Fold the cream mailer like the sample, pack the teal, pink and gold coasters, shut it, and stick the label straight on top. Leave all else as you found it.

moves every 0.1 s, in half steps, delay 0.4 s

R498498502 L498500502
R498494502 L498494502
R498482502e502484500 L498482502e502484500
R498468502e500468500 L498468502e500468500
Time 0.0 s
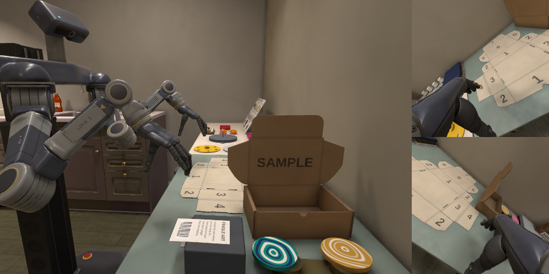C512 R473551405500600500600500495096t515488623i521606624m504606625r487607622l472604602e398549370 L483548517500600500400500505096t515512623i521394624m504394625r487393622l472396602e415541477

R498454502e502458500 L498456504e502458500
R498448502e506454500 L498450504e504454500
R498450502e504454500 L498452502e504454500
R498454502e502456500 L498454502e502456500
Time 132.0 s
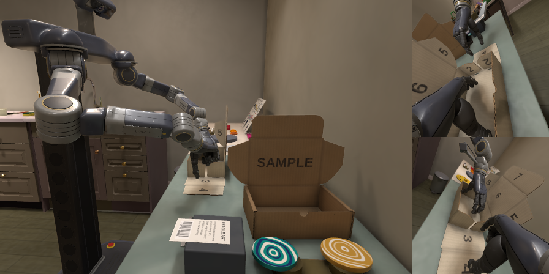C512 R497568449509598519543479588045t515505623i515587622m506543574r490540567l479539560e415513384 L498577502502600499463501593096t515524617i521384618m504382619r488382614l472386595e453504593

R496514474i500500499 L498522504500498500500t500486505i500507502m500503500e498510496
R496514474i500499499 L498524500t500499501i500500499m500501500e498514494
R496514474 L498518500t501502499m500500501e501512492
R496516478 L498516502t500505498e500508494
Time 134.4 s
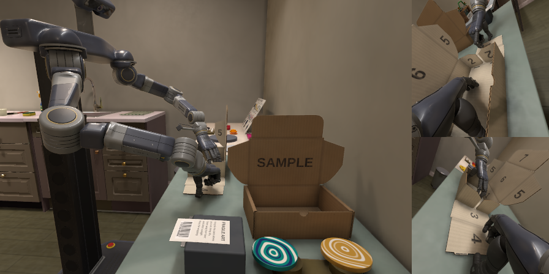C512 R499583437509598519543479588031t515514608i516578607m506543574r490540567l479539560e414519388 L498582505501600499453502588096t515520618i521389620m504385619r488384616l472387596e451506593

R501474538506500496500e502498498
R501482542506500498500
R501488540506500498500 Lt500491503
R499492512506500498500
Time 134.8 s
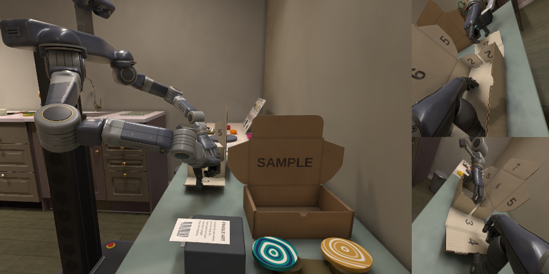C512 R499575439511597522542475587030t515515607i516578607m506543574r490540567l479539560e413517386 L498582505501600499453502588096t515521618i521389620m504385619r488384616l472387596e451506593

R496498478508500499500 Lt500490503
R495518456510500497500t500498500
R496538452512500495500t499498501
R497552464513500493500t499498501e488532521
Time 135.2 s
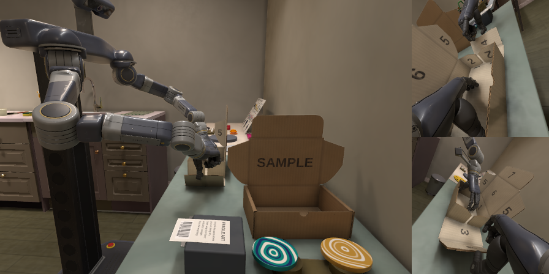C512 R500569445513596525542472586027t516518606i516578607m506543574r490540567l479539560e413516385 L498582505501600499453502588096t515521618i521389620m504385619r488384616l472387596e451506593

R497552480511500493500e496528522
R498540494506500496500
R500526502t500499500
R502512504
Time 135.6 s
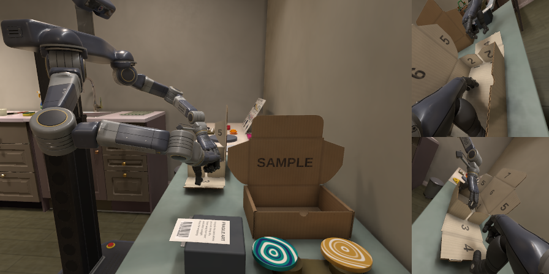C512 R499573438515594532541465584028t517518606i516578607m506543574r490540567l479539560e410521387 L498582505501600499453501588096t515520618i521389620m504384619r488384616l472387596e452506593

hold
hold
R500502506
R501502514
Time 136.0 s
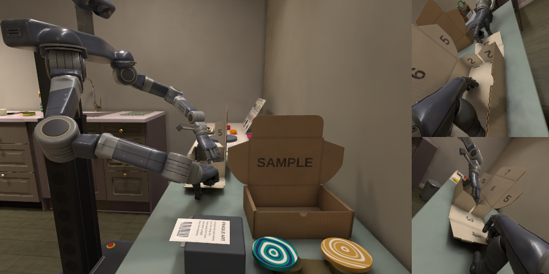C512 R499582436518591537540459582029t516516607i516578607m506543574r490540567l479539560e409526391 L498582505501600499453501588096t515520618i521389620m504384619r488384616l472387596e452506593

R502502524498500502500
R502502530494500504500
R502494530490500505500
R502482524490500505500
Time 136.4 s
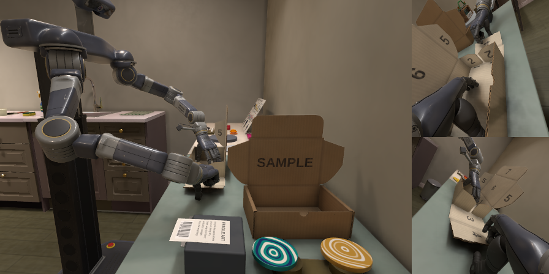C512 R499582436518591537540459582030t516516607i516578607m506543574r490540567l479539560e409526391 L498582505501600499453501588096t515520618i521389620m504384619r488384616l472387596e452506593

R503474518e507480486
R501472516502500498500e501488490
R500468522508500497500
R500464528510500495500
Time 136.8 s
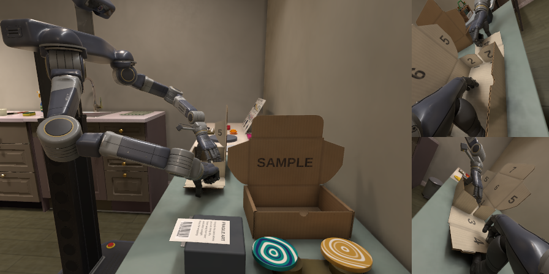C512 R499581442515594531541465585030t516516607i516578607m506543574r490540567l479539560e411524390 L498582505501600499453501588096t515520618i521389620m504384619r488384616l472387596e452506593

R501456534510500495500
R503452538510500495500t500501500
R503450540510500495500e502496498
R503448544512500495500e502496498
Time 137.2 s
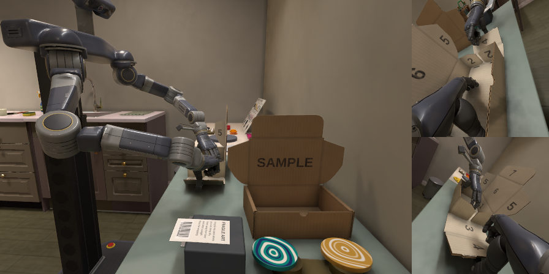C512 R500576445516593532541464584030t516516607i516578607m506543574r490540567l479539560e411523389 L498582505501600499453501588096t515520618i521389620m504384619r488384616l472387596e451506593

R502450552512500495500e504502504
R504456560512500495500e507508509
R504470556510500495500e509508511
R504484552508500497500t501502499
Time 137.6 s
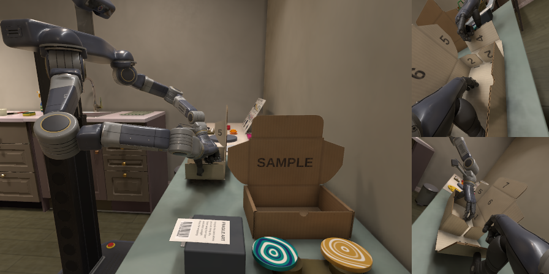C512 R500565453519590539539456581030t516515607i516578607m506543574r490540567l479539560e410523389 L498582505501600499453501588096t515520618i521389620m504384619r488384616l472387596e451506593

R502492548508500497500
R502494548508502497500
R503498562510502495500e510522525
R505504573515500493500e513528535
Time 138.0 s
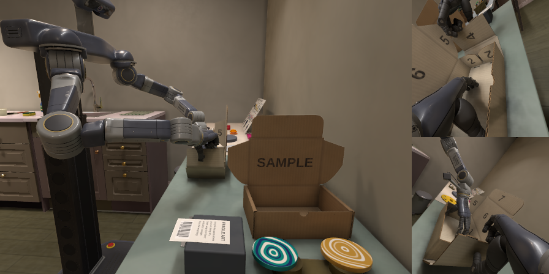C512 R501555466523585547537447577031t515515608i516578607m506544575r490540566l479539560e413524391 L498582505501600499453501588096t515520618i521389620m504384619r488384616l472387596e451506593

R504506552e508524529
R503504520e503510512
R499500488498500502500t500499500e499494492
R497496464494500504500e494484479
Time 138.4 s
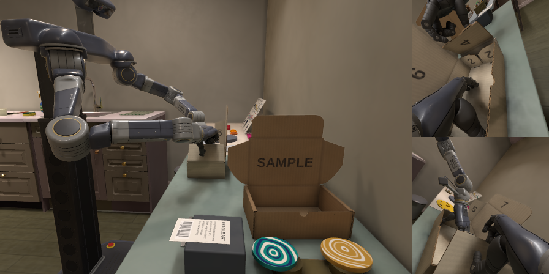C512 R502554476525582552536442574028t516517607i516578607m506544574r490540566l479539560e414527394 L498582505501600499453501588096t515520618i521389620m504384619r488384616l472387596e451506593

R497492454492500503500e492478475
R497492454492500503500t500499500e494478475
R498498452490500505500t500499500e494476475
R498506450488500505500t500499500e496476478
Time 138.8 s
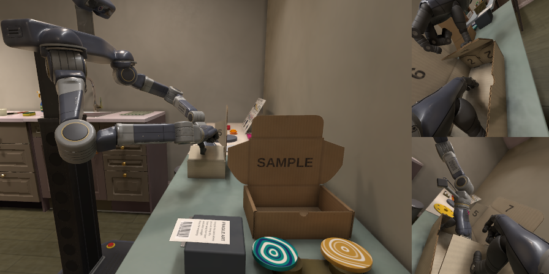C512 R502554482526579555535439571028t516517606i516578607m506544574r490540566l479539560e415529397 L498582505501600499453501588096t515520618i521389620m504384619r488384616l472387596e452506593

R498510450487500507500t500499500e495476480
R498512450487500507500e495478480
R498516448487500507500e495480484
R496520444488500505500e493484485
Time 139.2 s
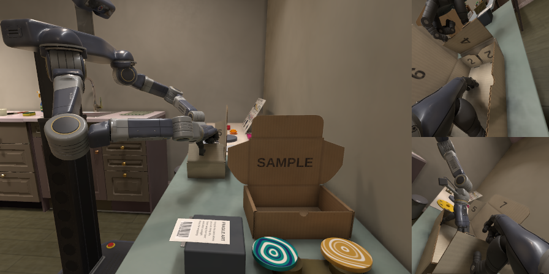C512 R501553470523584548537446576029t516516607i516578607m506544574r490540566l479539560e413523390 L498582505501600499453501588096t515520618i521389620m504384619r488384616l472387596e451506593

R496522442488500505500e493484485
R496518444487500507500
R499490454
R498458468
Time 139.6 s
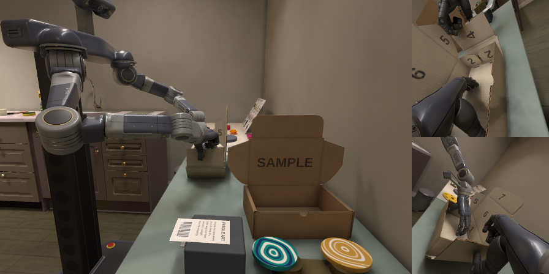C512 R500557458519590540539455581030t516516607i516578607m506544574r490540566l479539560e412519386 L498582505501600499453501588096t515520618i521389620m504384619r488384616l472387596e451506593

R498452472
R498460470
R498466470e495476486
R498468472
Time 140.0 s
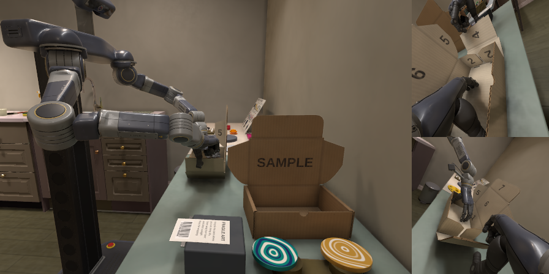C512 R500558447516593534541462583030t516516607i516578607m506544574r490540566l479539560e411516384 L498582505501600499453501588096t515520618i521389620m504384619r488384616l472387596e451506593

R499480482
hold
R500500502
hold
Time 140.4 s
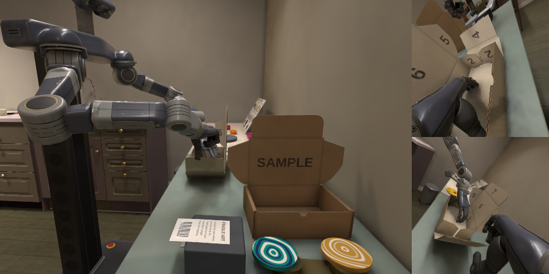C512 R499548440517593534541462583030t516516607i516578607m506544574r490540566l479539560e409510380 L498582505501600499453501588096t515520618i521389620m504384619r488384616l472387596e451506593

hold
Rt500499504i499503506
Rt503492512i498512514
Rt500482516i499522516
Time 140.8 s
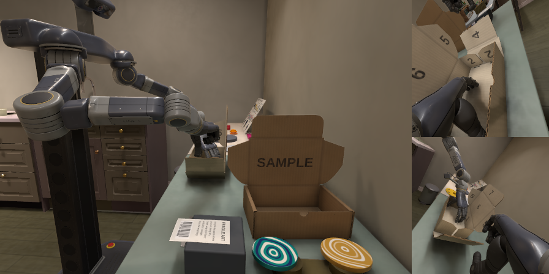C512 R499546438516593534541462583030t516516607i516578607m506544574r490540566l479539560e409510380 L498582505501600499453501588096t515520618i521389620m504384619r488384616l472387596e451506593

Rt499477512i501523509
Rt499481504
Rt500489500
Rt499495499i500501500
hold
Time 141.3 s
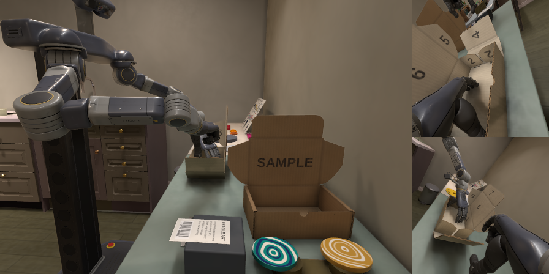C512 R499546439516593534540462583045t518508619i514591622m506544574r490540566l479539560e409510380 L498582505501600499453501588096t515520618i521389620m504384619r488384616l472387596e451506593

hold
hold
Re499520510
Re498542522
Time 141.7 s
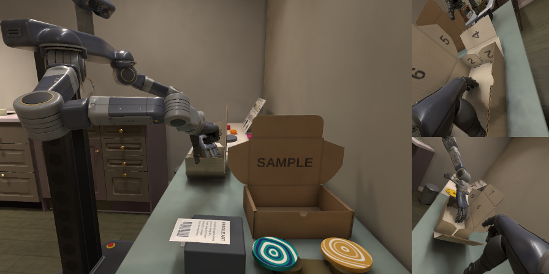C512 R499546439516593534540462583072t516488623i515606624m506544574r490540566l479539560e409510380 L498582505501600499453501588096t515520618i521389620m504384619r488384616l472387596e451506593

Re500548528
Re502546530
Re504540528
hold
hold
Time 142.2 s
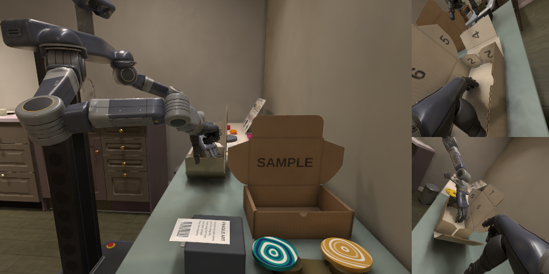C512 R499546439516593534540462583072t515488623i515606624m506544574r490540566l479539560e409517384 L498582505501600499453501588096t515520618i521389620m504384619r488384616l472387596e451506593

R500500500500502500500t500503501i500499500
R498508500506514502500t500514502i500491502
R496516498512528507500t500515501i500489501
R494518498514534507500
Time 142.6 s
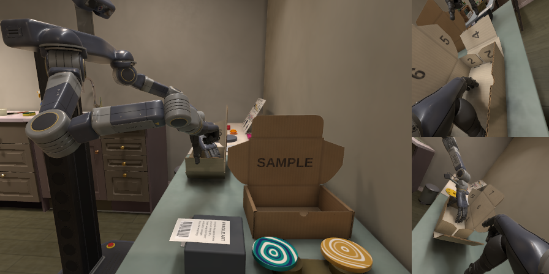C512 R499546439516593534540462583072t515488623i515606624m506544574r490540566l479539560e409522387 L498582505501600499453501588096t515520618i521389620m504384619r488384616l472387596e452506593

R494518498512534507500t500502499i500495500
R496518500512534507500t500504500i500495500
R496518500514534507500t499500500i500497500
R494518500514534507500
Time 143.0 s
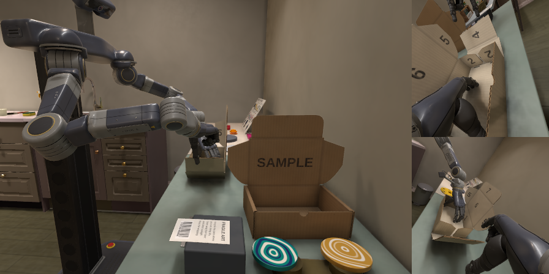C512 R499548438518591536550460577057t515499625i515598625m506544574r490540566l479539560e405525388 L498582505501600499453501588096t515520618i521389620m504384619r488384616l472387596e451506593

R494518498513534509500t500499500
R496518498513534509500
R496520500514534507500e464522527
R496526504514534507500
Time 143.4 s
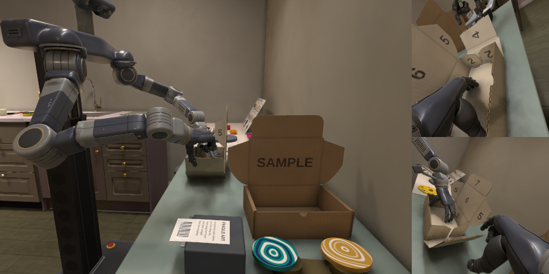C512 R498552438523589540570456557048t515504624i515591625m506544574r490540566l479539560e395532393 L498582505501600499453501588096t515520618i521389620m504384619r488384616l472387596e452506593

R495532510512532507500
R499544520508522505500
R500548528504510502500
R502526532
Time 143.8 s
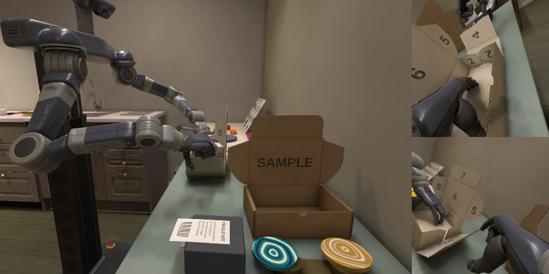C512 R497556438529586543585457529049t515503624i515591625m506544574r490540566l479539560e384539401 L498582505501600499453501588096t515520618i521389620m504384619r488384616l472387596e452506593

R501494534498494498500
R503474544499486492500
R504470552499482490500
R504474558499480488500
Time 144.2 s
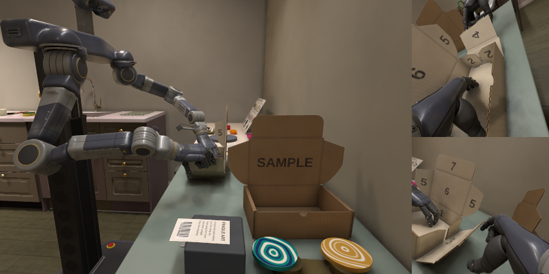C512 R497564442532584543590458515049t515503624i515591625m506544574r490540566l479539560e381544408 L498582505501600499453501588096t515520618i521389620m504384619r488384616l472387596e452506593

R503482562499478488500e527494488
R505492567499476486500
R505500563499476486500
R503506542497478490500
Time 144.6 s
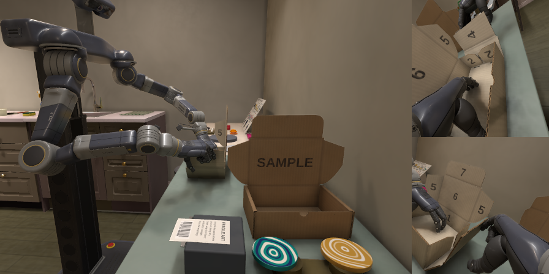C512 R498560452533583545585453524049t515503624i515591625m506544574r490540566l479539560e385544408 L498582505501600499453501588096t515520618i521389620m504384619r488384616l472387596e452506593

R502508522497480492500i500500501
R501508512496480494500
R501508510496484494500
R501516516498494500500
